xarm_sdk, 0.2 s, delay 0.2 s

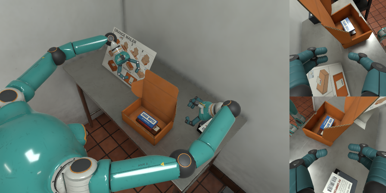R 590 -320 204, 3 71 -71, 88 31 35, 47, tips 0 -33 131, 12 31 130, -12 31 131. L 609 66 205, -3 -70 -71, -85 40 -35, 47, tips 0 33 131, 12 -32 130, -12 -31 131. Base. Camera -9 -522 972, 52 42 -74, 64 -77 2
right.set_servo_cartesian([589.9, -319.6, 204.0, 153.5, -37.9, 126.5])
right.set_gripper_position(319)
right.move_thumb(0.0, -33.0, 130.9)
right.move_index(11.5, 31.4, 130.5)
right.move_middle(-11.5, 31.4, 130.5)
left.set_servo_cartesian([609.3, 66.4, 205.3, -153.6, -37.3, -131.8])
left.set_gripper_position(316)
left.move_thumb(0.0, 32.9, 131.2)
left.move_index(11.5, -31.5, 130.4)
left.move_middle(-11.5, -30.7, 130.5)
base.move(0.0, 0.0, 0.0)

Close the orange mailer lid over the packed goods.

right.set_servo_cartesian([586.1, -268.4, 204.8, 153.5, -37.9, 125.5])
right.set_gripper_position(327)
right.move_thumb(0.0, -33.0, 129.2)
right.move_index(11.5, 32.7, 130.7)
right.move_middle(-11.5, 32.7, 130.8)
left.set_servo_cartesian([601.3, 14.2, 205.3, -153.7, -37.8, -131.7])
left.set_gripper_position(325)
left.move_thumb(0.0, 33.2, 130.4)
left.move_index(11.5, -32.9, 130.6)
left.move_middle(-11.5, -32.4, 130.7)
